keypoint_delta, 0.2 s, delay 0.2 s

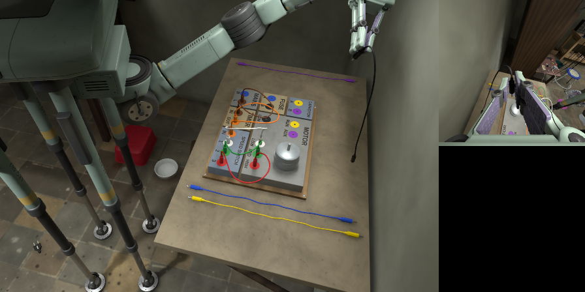R 310 416 650, -24 52 -82, -96 -23 13, 11. Base. Camera 845, 0 76 65, 100 0 0

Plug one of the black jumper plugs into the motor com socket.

R479567574485480492506487491 B500500500
